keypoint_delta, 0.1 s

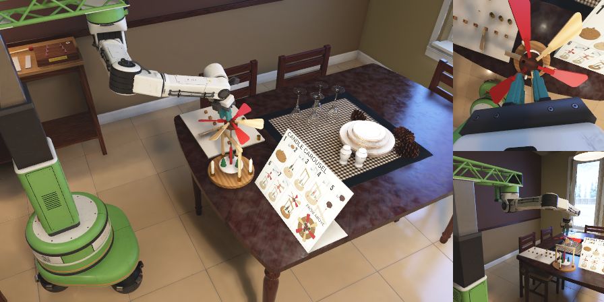R -4 928 1304, 17 96 23, 82 0 -57, 21. Base. Camera 1264, 0 65 76, 100 0 0

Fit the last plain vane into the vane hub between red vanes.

R489496539502500501501500500 B500500500
